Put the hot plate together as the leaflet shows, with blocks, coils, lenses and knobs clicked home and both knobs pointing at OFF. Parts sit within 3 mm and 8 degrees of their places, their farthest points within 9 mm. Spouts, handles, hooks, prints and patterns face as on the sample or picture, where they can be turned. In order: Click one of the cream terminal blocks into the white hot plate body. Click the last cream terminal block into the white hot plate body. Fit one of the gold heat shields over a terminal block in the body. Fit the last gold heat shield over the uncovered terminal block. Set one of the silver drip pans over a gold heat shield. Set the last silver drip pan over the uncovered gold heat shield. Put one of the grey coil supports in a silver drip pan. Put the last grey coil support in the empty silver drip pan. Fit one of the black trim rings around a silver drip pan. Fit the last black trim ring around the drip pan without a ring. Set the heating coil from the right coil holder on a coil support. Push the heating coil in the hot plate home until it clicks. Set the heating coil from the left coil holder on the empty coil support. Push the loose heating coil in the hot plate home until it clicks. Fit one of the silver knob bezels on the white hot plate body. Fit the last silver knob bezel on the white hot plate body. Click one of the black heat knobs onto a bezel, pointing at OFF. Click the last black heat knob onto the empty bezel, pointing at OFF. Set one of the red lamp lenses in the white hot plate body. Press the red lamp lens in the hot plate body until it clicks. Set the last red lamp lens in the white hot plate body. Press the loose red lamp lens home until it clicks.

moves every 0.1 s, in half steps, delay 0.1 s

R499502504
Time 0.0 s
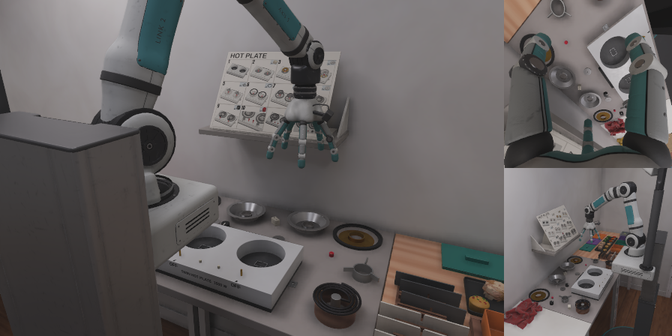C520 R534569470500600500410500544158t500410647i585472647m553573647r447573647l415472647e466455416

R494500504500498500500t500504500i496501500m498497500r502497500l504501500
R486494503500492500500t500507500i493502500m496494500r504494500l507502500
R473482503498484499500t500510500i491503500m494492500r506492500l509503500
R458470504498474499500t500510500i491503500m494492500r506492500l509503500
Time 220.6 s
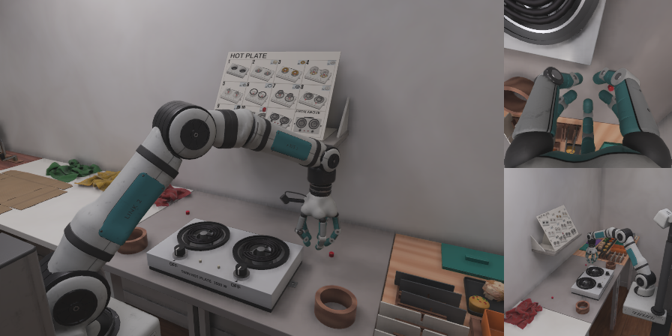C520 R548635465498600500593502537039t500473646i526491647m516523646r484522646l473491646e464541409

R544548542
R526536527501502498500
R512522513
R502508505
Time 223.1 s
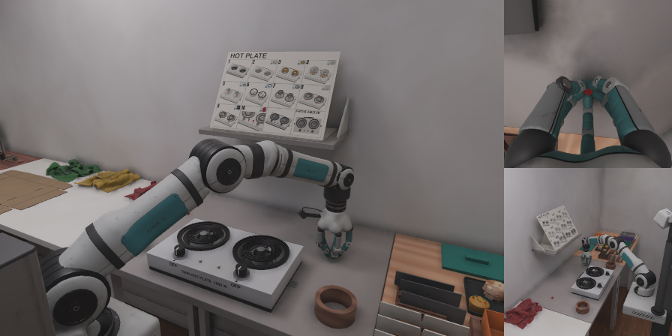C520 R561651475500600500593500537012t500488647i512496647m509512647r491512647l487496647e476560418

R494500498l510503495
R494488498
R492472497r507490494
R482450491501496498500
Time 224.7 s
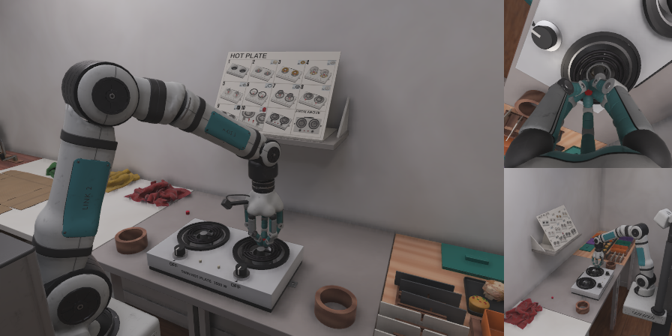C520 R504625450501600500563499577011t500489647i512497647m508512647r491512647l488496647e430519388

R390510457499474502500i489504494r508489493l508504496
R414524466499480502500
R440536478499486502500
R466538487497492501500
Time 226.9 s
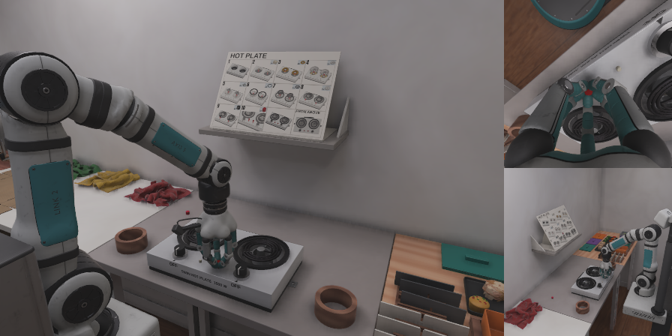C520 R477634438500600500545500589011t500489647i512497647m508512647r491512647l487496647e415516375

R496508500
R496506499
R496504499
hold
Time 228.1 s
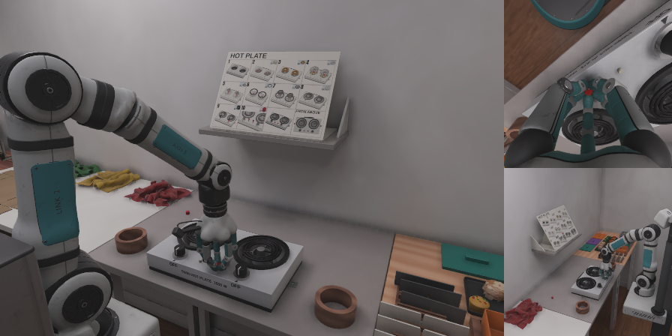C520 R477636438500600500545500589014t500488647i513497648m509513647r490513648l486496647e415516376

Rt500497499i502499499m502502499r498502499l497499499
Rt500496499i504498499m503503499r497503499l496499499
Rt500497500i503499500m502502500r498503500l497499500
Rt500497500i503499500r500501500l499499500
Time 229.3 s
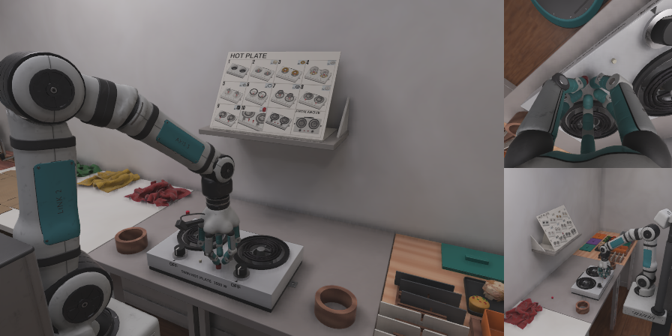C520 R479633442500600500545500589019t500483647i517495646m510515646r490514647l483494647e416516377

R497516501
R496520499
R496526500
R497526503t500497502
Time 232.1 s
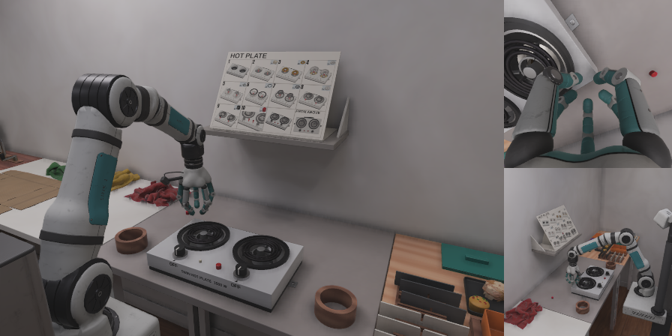C520 R451629509501600500543499590039t500472646i526491646m516522646r484522646l474491646e424528417

R452542612502502501500
R453548609
R459550594
R466548575501502503500
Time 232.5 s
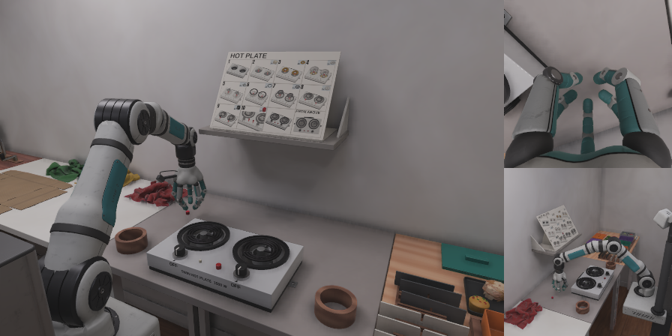C520 R440638534501600500544500590039t500472646i526491646m516522646r484522646l474491646e422543437

R477538549
R485526529
R493512512
hold
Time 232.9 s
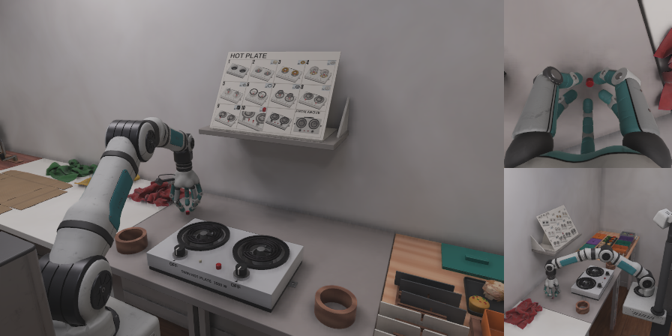C520 R435646546500600500545500589039t500472646i526491646m516522646r484522646l474491646e421556448

hold
hold
hold
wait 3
R499502497
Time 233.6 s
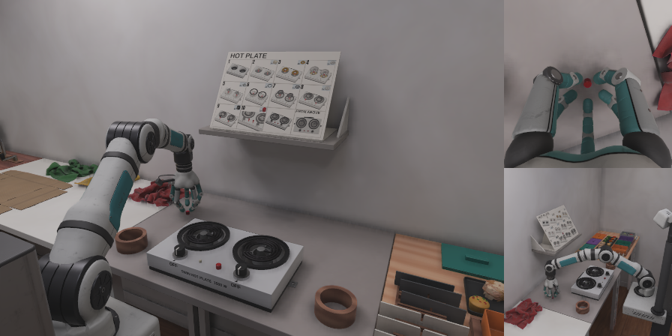C520 R435646546500600500545500590039t500472646i526491646m516522646r484522646l474491646e421556448

hold
hold
hold
R496514499t500502500i498501500m499498500r501498500l503501500
R497526497t500504500i496501500m497497500r502497500l504502500
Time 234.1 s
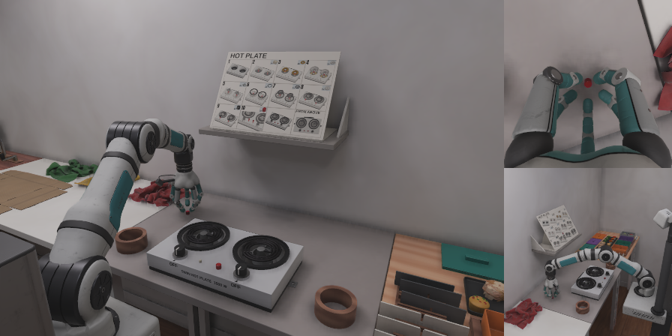C520 R435646546500600500545500590039t500472646i526491646m516522646r484522646l474491646e421556448

R497528497t500504500i496501500l504502500
R498522499t500504500i496501500m497497500r503497500l505502500
R498514499t500504500i496501500m498496500r503497500l505501500
Rt500504500i496501500m498496500r503497500l505501500
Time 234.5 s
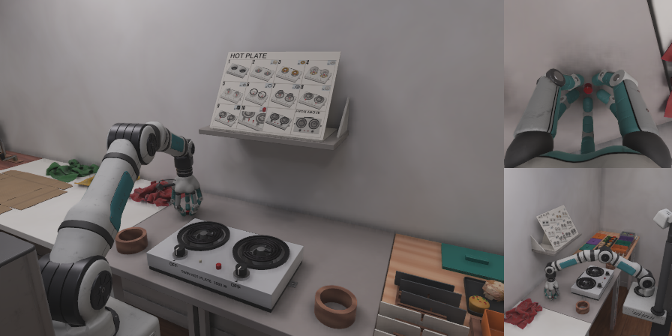C520 R435651546500600500545500590032t500476646i523492646m514519646r486520646l477493647e421558449

Rt500504500i496501500m497496500r502496500l504501500
Rt500504500i496502500m497496500r502496500l504501500
Rt500504500i496502500m497496500r502496500l504502500
Rt500504500i496502500m497496500r503496500l504502500
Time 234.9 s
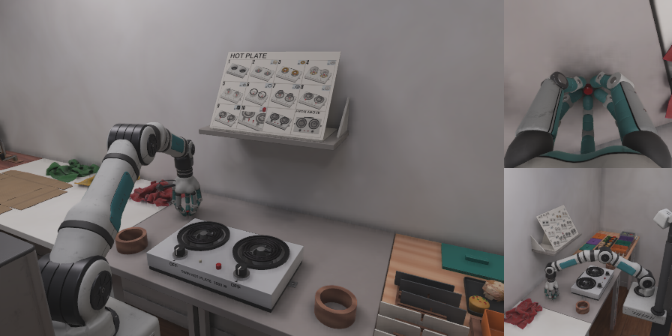C520 R435651546500600501545500589021t500482646i518494646m511514647r489515646l483494646e421558449

R497504497t500504500i495501500m497496500r503496500l504502500
Rt500504500i495501500m497496500r503496500l504501500
Rt500499500i495501500m500500499r503496500l500499500
Rt500501499i498501499m498498499r501499499l502500499
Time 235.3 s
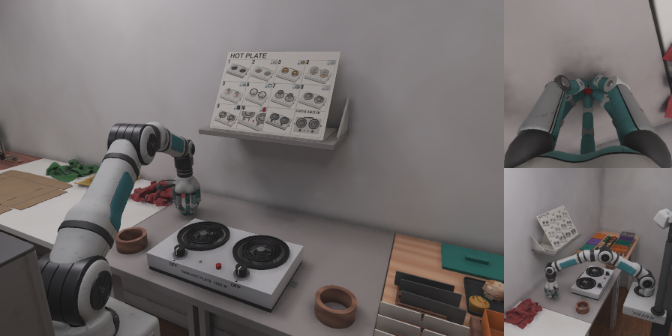C520 R435651546500600501545499589013t500485647i514495647m508511647r492511647l487496647e421558449

Rt500505497i494502496m495494496r504495496l507502496
Rt500508496i491503494m494491494r506493494l511504494
hold
R496502499i491503495m495492495
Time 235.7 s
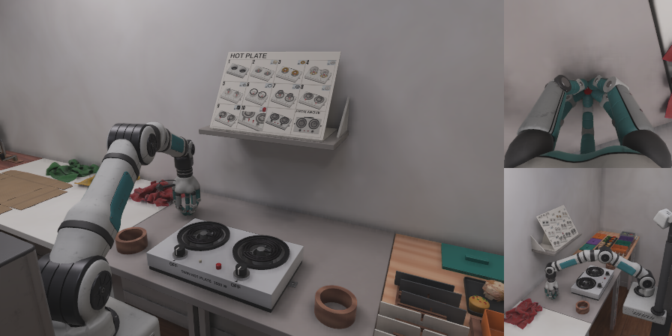C520 R435651546500600501545499590011t500486646i513496647m507511647r492510646l487496647e421558449

R496490499
R498472495
R502454484
R506446466
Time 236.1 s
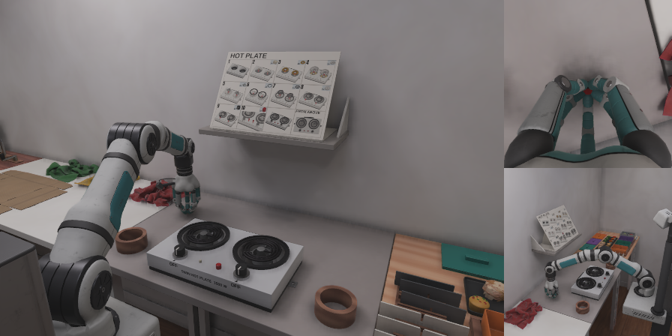C520 R435648546500600500545500590010t500486646i513496646m508510646r493510646l488496646e421556448

R515444437
R523450410498500499500
R527458393
R529468383
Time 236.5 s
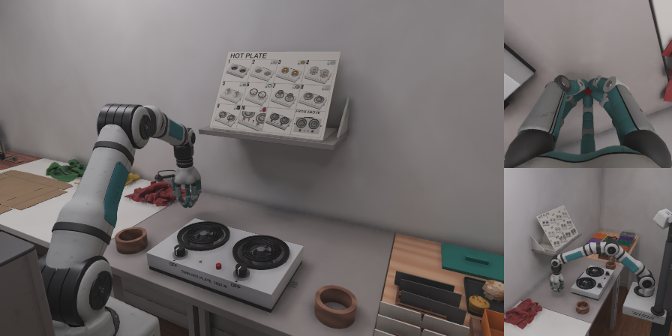C520 R439636533500600501545499590010t500486646i513496646m508510646r493510646l488496646e422542436

R531474377
R531476377
R531478377
R531482377r504493495
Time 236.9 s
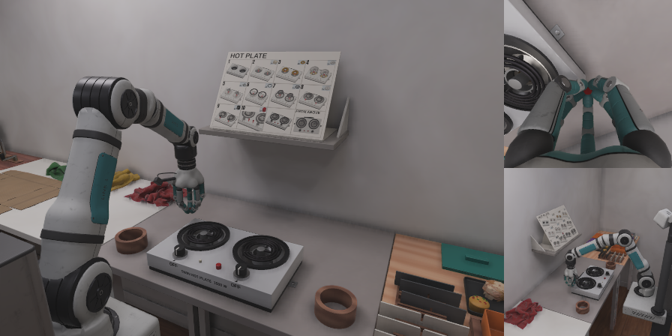C520 R447630506500600501545499590010t500486646i513496646m508510646r493510646l488496646e422526414

R531484377
R533486378
R533490376
R533494378
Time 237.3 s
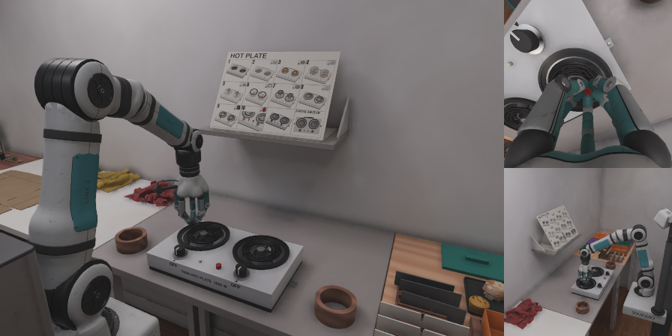C520 R454626479500600501545499590010t500486646i513496646m508510646r492510646l488496646e420518392

R530500383
R527508393
R520524418
R513536447
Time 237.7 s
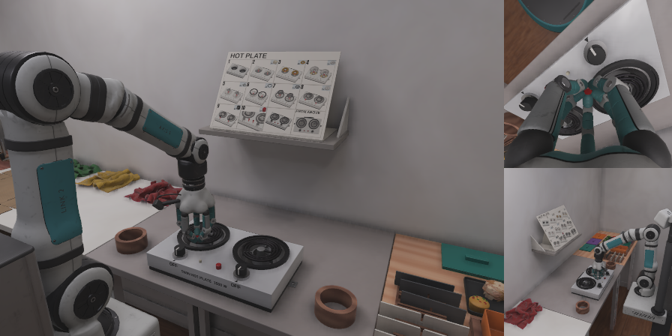C520 R461626456500600501545499590010t500486646i513496646m508510646r492510646l488496646e413516374

R505536474
R500530489
R497518497
hold
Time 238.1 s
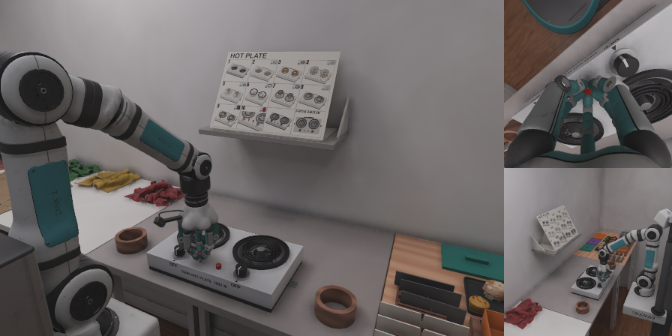C520 R464633446500600500545500590010t500486646i513496646m508510646r492510646l488496646e413516373

hold
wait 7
R496500500
Ri490502494r504494496
hold
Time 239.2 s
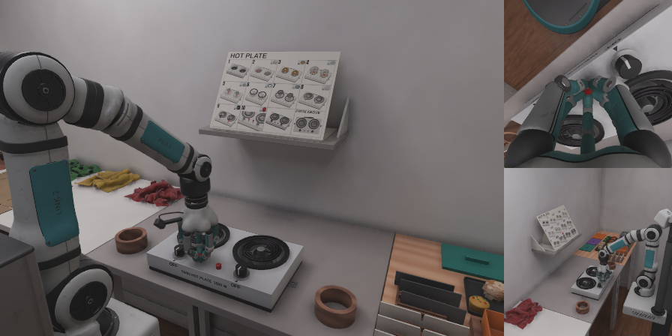C520 R464634446500600500545500590010t500486646i513496646m508510646r492510646l488496646e413516373

R496502500
hold
R496506500
R496508500
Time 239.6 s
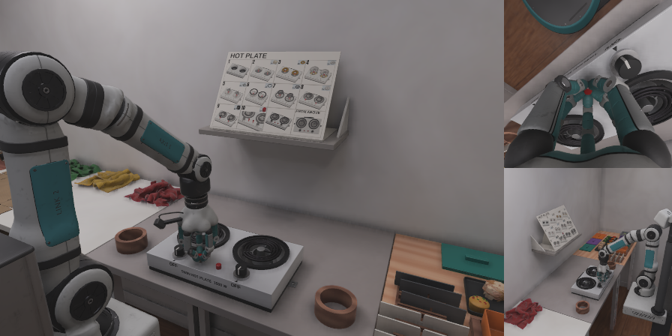C520 R464634446500600500545500590011t500486646i513495646m508510646r492510646l488496646e413516373

R496508500
R496508499
R496508499
R496506499
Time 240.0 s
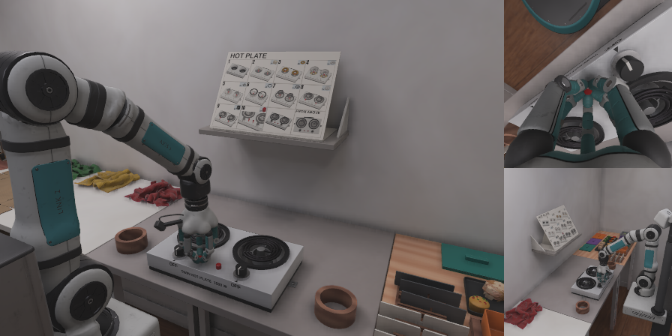C520 R464636446500600500545500590011t500486646i513495646m508510646r492510646l488496646e414516374

hold
hold
Rt500505498i493502497m497493497r503495498l508502496
Rt500502499i498501499m499498499r501498499l503501499
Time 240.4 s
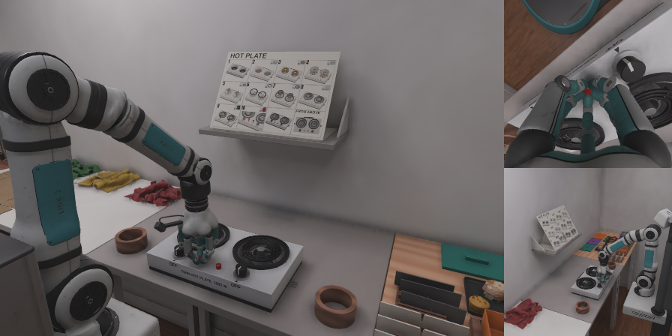C520 R464636446500600500545500590011t500486646i513495646m508510646r492510646l488496646e414516375

R496502500t500499500i501500500m500501500r500500499l499500500
Rr500500499
Rt500499499m500501499r499501499
Rt500499500i501499500m501501500r499501500l499500500
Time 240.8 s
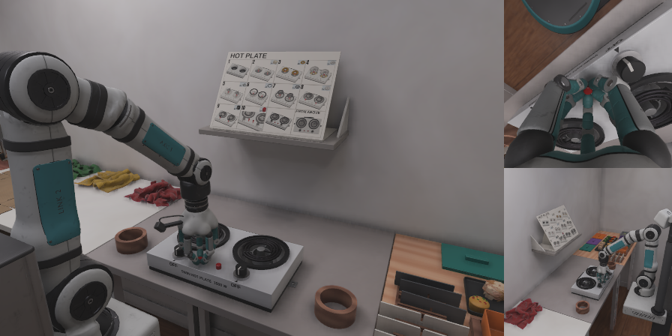C520 R464636446500600500545500590013t500485646i514495647m508512647r491511646l486496647e414516375

Rt500498500m501501500r499501500l498499500
Ri501499499m501501500
R496498500t500499500m501501500
R496488500i501500500m501501500r499501500l499499500
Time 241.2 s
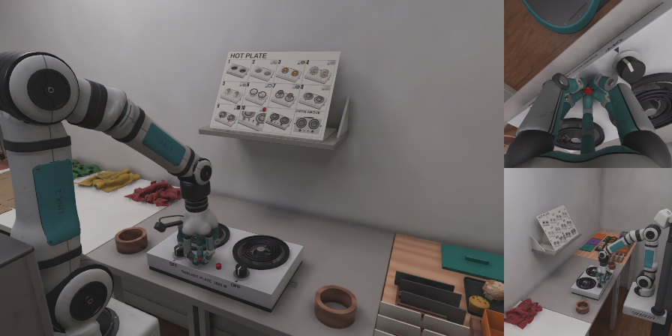C520 R464636446500600500545500590016t500483646i515494646m509513647r491512646l484495647e414516375

R496480500
R500484506i501500501r499501501
R505492517r500501501
R506498519
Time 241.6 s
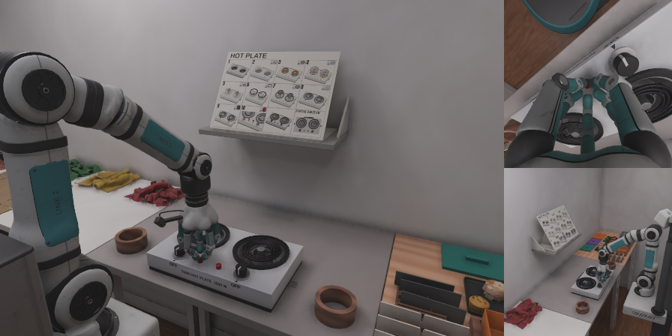C520 R465633447500600500545500590018t500483646i516494647m510514647r490513646l484494647e413516373

R503504514
R499510508
R497518503
R496522499
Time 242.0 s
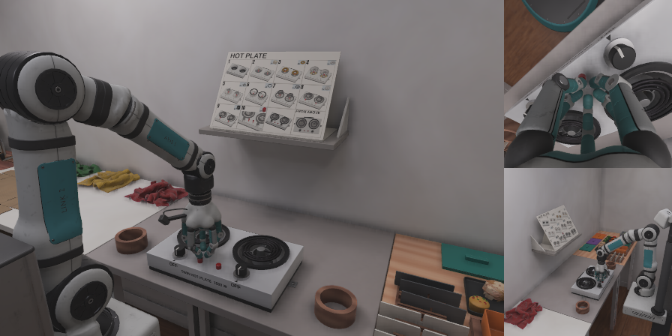C520 R466634450500600500545500590018t500484646i516494647m510514647r490514647l484494647e415516377

R496526500
R497524501t500497503
R499520504t500495504
R499504504t500494505
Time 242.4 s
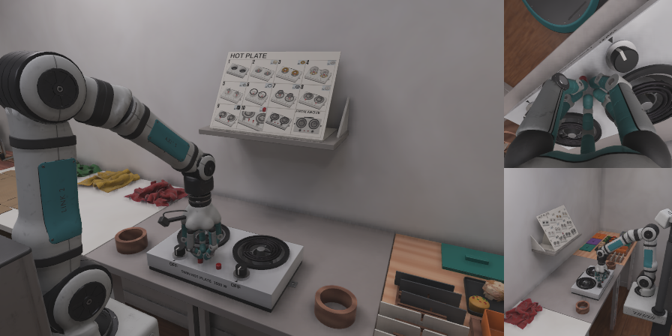C520 R466634449500600499545501589016t500486644i516494647m510514647r490514647l484494647e416516378

R497490503
R496490500t500495503
R494492498t500499501
Rt500502499
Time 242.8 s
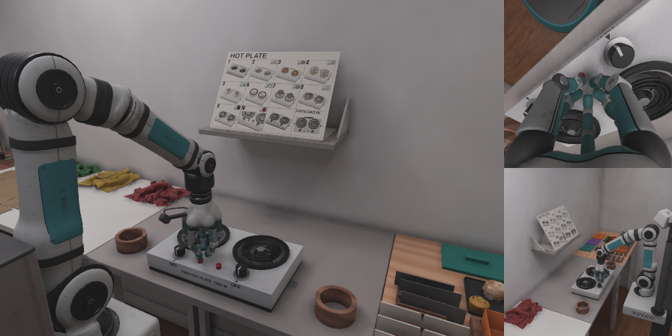C520 R466633450500600499545501589020t500480648i516494647m510514647r490514647l484494647e415516377

hold
R496500499t500501498i501500500m501501500r500501500l499500500
R496490499t500497499i504499500m503504500r498503500l496499500
R496474499t500493500i507498500m505506500r495506500l493498500
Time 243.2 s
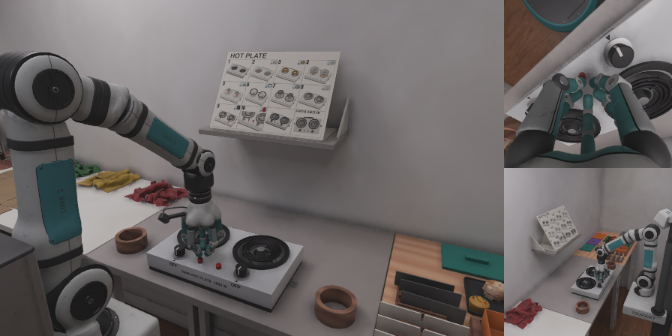C520 R466632449500600500545500590020t500482647i517494647m510514647r490514647l483494647e415516376

R496452499t500490500i510497500m506508500r494508500l490497500
R496440499t500491500i509497500m506508500r494508500l490497500
R496448500i507498500
R495466502
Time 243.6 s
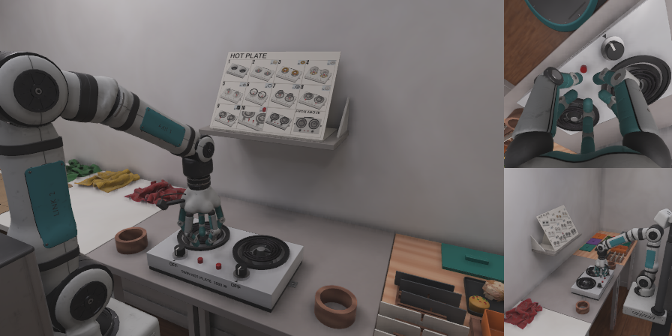C520 R466621449500600500545500589040t500471647i526491647m516522646r484522647l473491647e412516371

R495484502
hold
hold
hold
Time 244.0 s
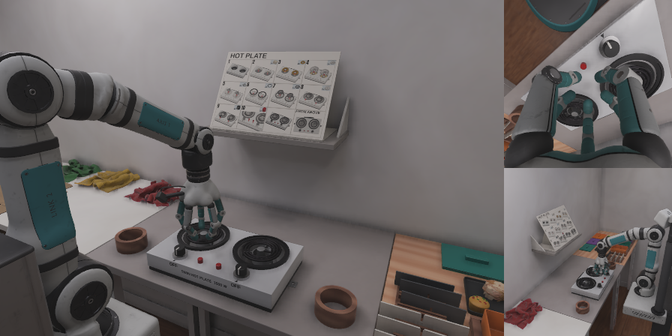C520 R466618449500600500545500590044t500470647i529491647m518525647r482524647l471491647e411516369

hold
hold
hold
hold
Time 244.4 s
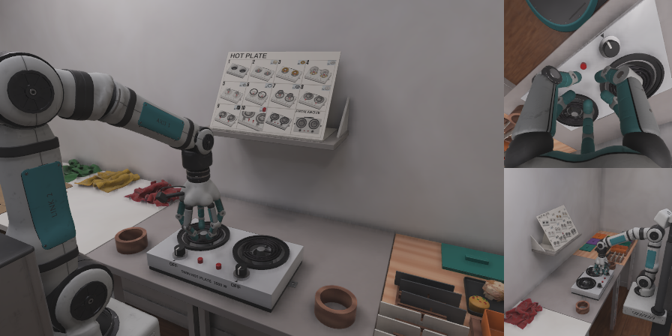C520 R466618450500600500545500590045t500470647i529490647m518525647r482524647l471491647e411516370

hold
hold
hold
hold
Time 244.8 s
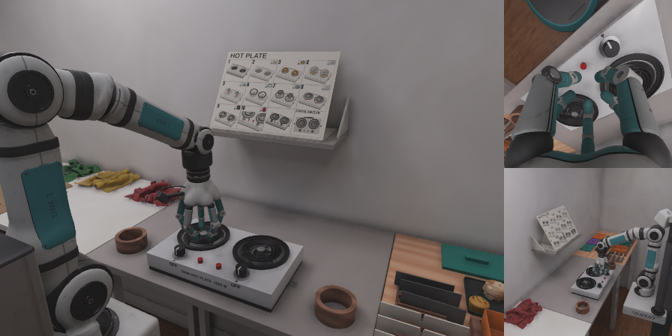C520 R466618450500600500545500590045t500470647i529490647m518525647r482524647l471491647e411516370

done
